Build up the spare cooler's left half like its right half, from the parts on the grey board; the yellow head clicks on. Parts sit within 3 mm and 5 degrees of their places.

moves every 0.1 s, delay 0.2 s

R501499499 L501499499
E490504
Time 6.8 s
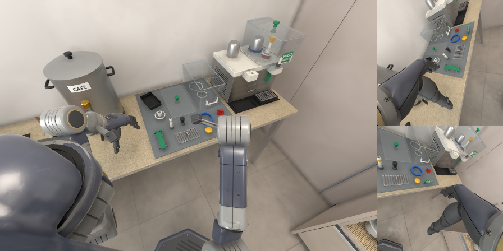C551 R534626332500600500543500590096t515488623i521606624m504606625r487607622l472604602e520623247 L444625336500600500457500410096t515512623i521394624m504394625r487393622l472396602e436633267 E525551

E467512
R500500498 L500500498 E441520
E428525
E437521
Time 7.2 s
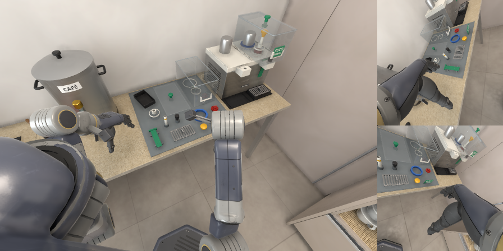C552 R526626335500600500536500593096t515488623i521606624m504606625r487607622l472604602e519623249 L436625332500600500464500407096t515512623i521394624m504394625r487393622l472396602e434633263 E520552

hold
hold
L501499499
hold
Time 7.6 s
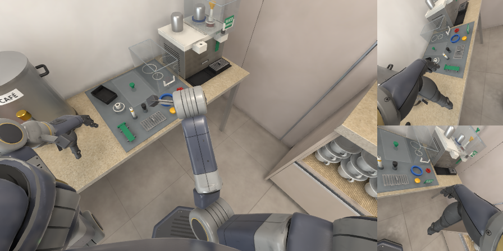C557 R500624339500600500513500599096t515488623i521606624m504606625r487607622l472604602e514621255 L413623315500600500488500401096t515512623i521394624m504394625r487393622l472396602e428631247 E506557

hold
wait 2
B502499501
B507496505
B515492511
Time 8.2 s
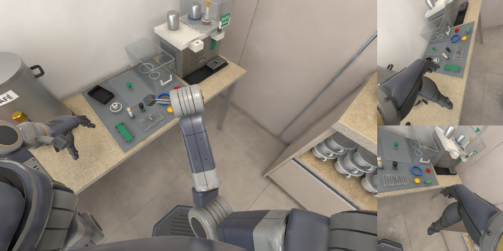C557 R499624340500600500511500599096t515488623i521606624m504606625r487607622l472604602e514621255 L412623314500600500489500401096t515512623i521394624m504394625r487393622l472396602e428631246 E506557

B525488518
B533484523
B540480528
B546477532
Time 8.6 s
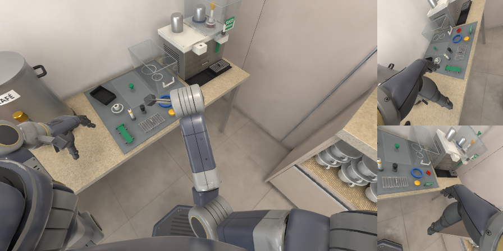C557 R499624340500600500511500599096t515488623i521606624m504606625r487607622l472604602e514621255 L413623315500600500489500401096t515512623i521394624m504394625r487393622l472396602e428631247 E506557

B552475536
B556473539
B558472541
B559472542
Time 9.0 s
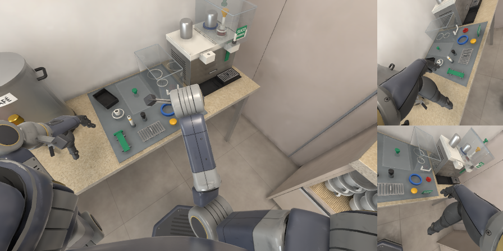C557 R499624340500600500511500599096t515488623i521606624m504606625r487607622l472604602e512621253 L412623314500600500489500401096t515512623i521394624m504394625r487393622l472396602e426631245 E506557

B559472542
B558472540
B555473538
B551475536
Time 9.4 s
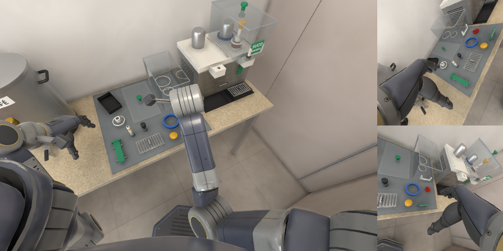C557 R498624340500600500511500599096t515488623i521606624m504606625r487607622l472604602e512621252 L412623314500600500489500401096t515512623i521394624m504394625r487393622l472396602e426631244 E506557

B546478533
B539481528
B532484523
B524488517
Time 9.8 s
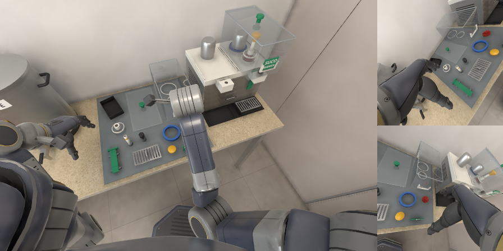C557 R498624339500600500511500599096t515488623i521606624m504606625r487607622l472604602e512621252 L412623314500600500489500401096t515512623i521394624m504394625r487393622l472396602e426631244 E506557

B516492511
hold
hold
hold
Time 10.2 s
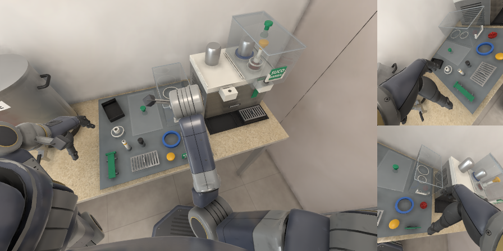C557 R498624339500600500511500599096t515488623i521606624m504606625r487607622l472604602e513621253 L412623313500600500489500401096t515512623i521394624m504394625r487393622l472396602e427631245 E506557

hold
hold
hold
hold
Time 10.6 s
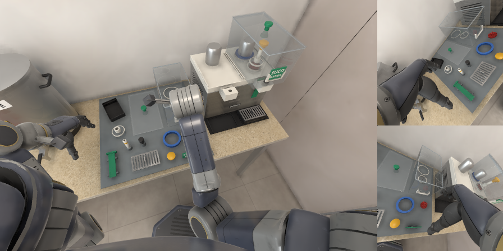C557 R499624340500600500511500599096t515488623i521606624m504606625r487607622l472604602e514621256 L412623314500600500489500401096t515512623i521394624m504394625r487393622l472396602e428631247 E506557

hold
hold
hold
hold
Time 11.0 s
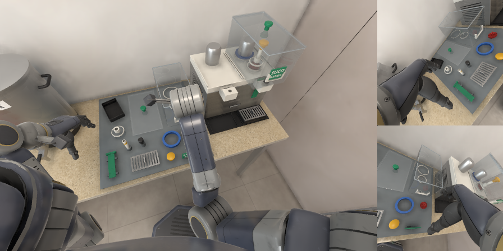C557 R498624339500600500511500599096t515488623i521606624m504606625r487607622l472604602e514621255 L412623314500600500489500401096t515512623i521394624m504394625r487393622l472396602e428631246 E506557

R501503500 L501502500e499503500
R501509500e500509501 L501509499e499509500
R501516499e500516500 L501516499e499517500
R501521498e501521499 L501521499e502521500
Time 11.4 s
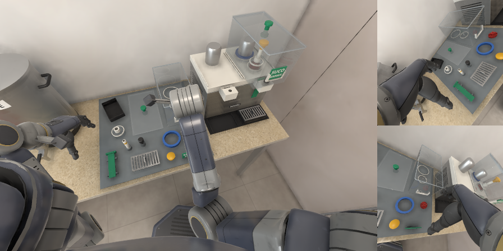C557 R498625340500600500511500599096t515488623i521606624m504606625r487607622l472604602e514621255 L412623314500600500489500401096t515512623i521394624m504394625r487393622l472396602e428631246 E506557

R501525498e503523498 L501526499e508523500
R501523499e501522499 L501523498e505522500
R501521499e500521500 L501520499e501521500
R501519499e500520500 L501519499e499520500
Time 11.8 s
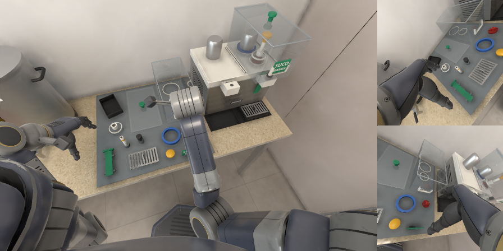C557 R499626339500600500511500599096t515488623i521606624m504606625r487607622l472604602e515621255 L412625314500600500489500401096t515512623i521394624m504394625r487393622l472396602e430631246 E506557

R501520499e500520500 L501520499e500520500
R501519499e500520500 L501519499e499520500
R501518499e499519501 L501518499e497520500
R501518499e499520501 L501518499e497520500
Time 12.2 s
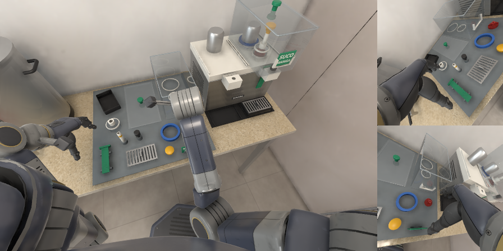C557 R499626340500600500511500599096t515488623i521606624m504606625r487607622l472604602e515621254 L412625314500600500489500401096t515512623i521394624m504394625r487393622l472396602e430631246 E506557

R501516499e498519501 L501516499e495519501
R501511499e497515502 L501510499e491515501
hold
hold
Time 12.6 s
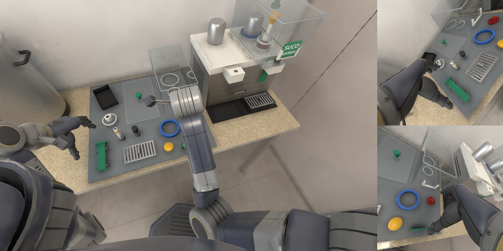C557 R499625340500600500511500599096t515488623i521606624m504606625r487607622l472604602e514621255 L412624314500600500489500401096t515512623i521394624m504394625r487393622l472396602e429631246 E506557

hold
hold
hold
hold
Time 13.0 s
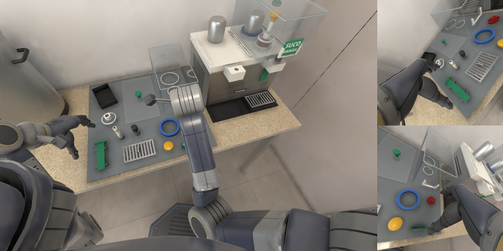C557 R499624340500600500511500599096t515488623i521606624m504606625r487607622l472604602e514621255 L412623314500600500489500401096t515512623i521394624m504394625r487393622l472396602e427631246 E506557

Lr500504501
Li501500500m501500500r500524499l501512505
Li502500500m502500500r501557481l505543504
Li502500500r502559455l507562480
Lr502537451l505549456
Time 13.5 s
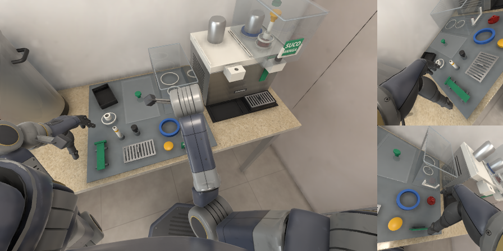C557 R499624340500600500511500599096t515488623i521606624m504606625r487607622l472604602e514621255 L412623314500600500489500401096t515512623i522395624m505394625r487411622l473404606e428631246 E506557

Ll503521459
Lr501501489
Ll500499492
R503499499 L500500501t500495501i500509501m500506500r500499496l500499495
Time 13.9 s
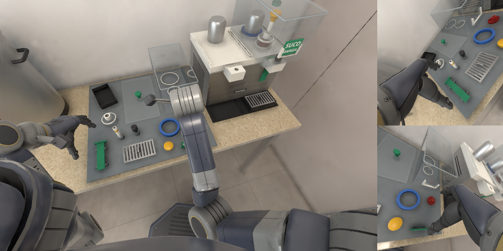C557 R499624340500600500511500599096t515488623i521606624m504606625r487607622l472604602e514621255 L412623314500600500489500401096t515512623i523394624m506394625r489461571l479462566e428631246 E506557

R509498500500500501500 L500502508500498501500t500488501i500515501m500512500r500499496
R519498501500500502500 L499503519500494503500t500488501i501514500m500512500
R532497503500500504500 L497505533499491504500t500487500i501511500m500512500
R544495505501499506500 L496507545499488506500t500488500i500512500m500512500
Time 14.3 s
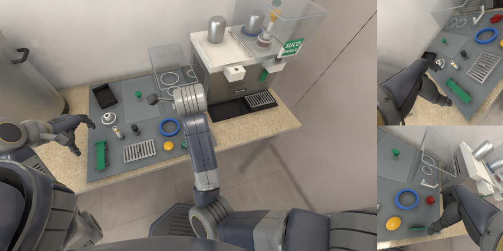C557 R501624340499600500511500599096t515488623i521606624m504606625r487607622l472604602e514621256 L412624317499600500491500400084t515504624i523407626m506403625r490460567l479461560e427631247 E506557

R552494507501499506500 L495508552499486507500t500487500i500513500m500512500
R556494507500500506500 L495509554499485507500t500488500i500512500m500512500e473486529
R557494507500500507500 L495511554499485507500t500489500i500512500m500512500
R557493507501499507500e506493525 L494513553500485507500t500490500i500505500m500512500
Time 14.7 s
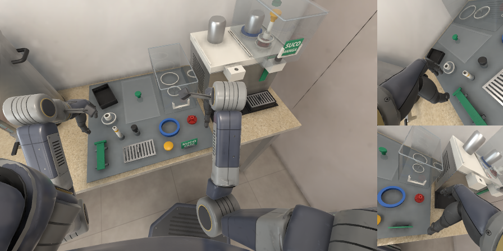C557 R520622342491600501510500599096t515488623i521606624m504606625r487607622l472604602e519623259 L409628337491600496510497401054t515489624i524422625m506418625r490460566l479461559e418628255 E506557

R557493508501499507500 L494515553500486507500t500491500i500505500m500505500
R557494508501500507500 L494517553500486507500t500497500i500503500m500505500
R557494508501500506500 L494519552500485507500t500497500
R557494508501499506500 L494520549499485507500t500495499i500503499m500504499r500500499
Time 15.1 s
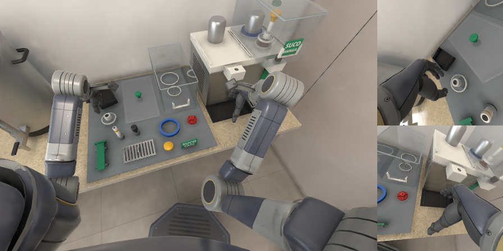C557 R545619346480598501509501600096t515488623i521606624m504606625r487607622l472604602e522620269 L406634361483598491532497405031t515477624i524431625m506429625r490460566l479461559e411621271 E506557

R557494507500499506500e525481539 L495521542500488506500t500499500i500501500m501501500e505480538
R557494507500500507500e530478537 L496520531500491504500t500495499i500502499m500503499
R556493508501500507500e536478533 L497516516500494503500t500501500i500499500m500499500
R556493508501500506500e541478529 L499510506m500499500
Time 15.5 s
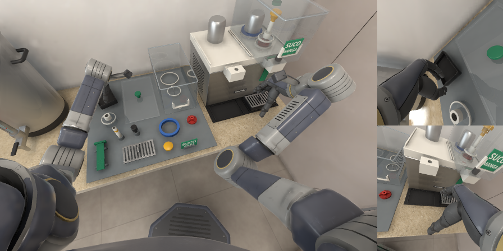C557 R569617349471596501508501600096t515488623i521606624m504606625r487607622l472604602e532613285 L404643380476596485550499413025t515474624i524434625m506433625r490460566l479461559e412612288 E506557

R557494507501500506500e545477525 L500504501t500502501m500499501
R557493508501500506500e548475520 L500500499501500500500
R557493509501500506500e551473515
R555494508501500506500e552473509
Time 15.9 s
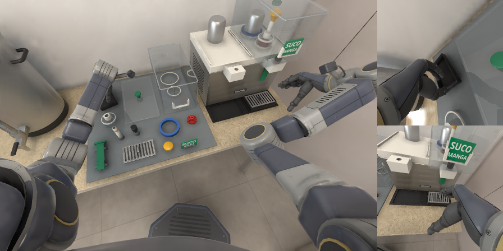C557 R593614353461592502507501600096t515488623i521606624m504606625r487607622l472604602e550603298 L403647384475595484553500415026t515474624i524433625m506432625r490460566l479461559e413610293 E506557

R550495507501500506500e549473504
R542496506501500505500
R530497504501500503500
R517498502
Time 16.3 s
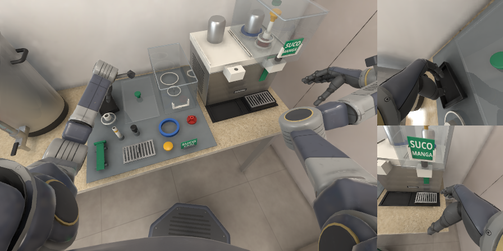C557 R616611356452588503506500600096t515488623i521606624m504606625r487607622l472604602e572591302 L403647384475596485553500415026t515474625i524433625m506433626r490460566l479461559e413610292 E506557

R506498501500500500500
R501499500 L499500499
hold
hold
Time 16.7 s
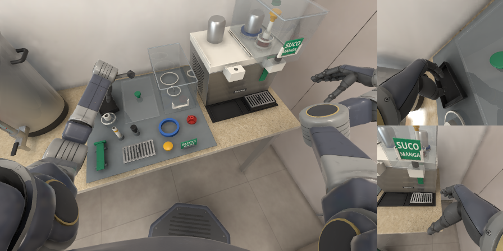C557 R623611358450587503506500600096t515488623i521606624m504606625r487607622l472604602e582586301 L403647384475596485553500415026t515474625i524433625m506433626r490460566l479461559e413610292 E506557

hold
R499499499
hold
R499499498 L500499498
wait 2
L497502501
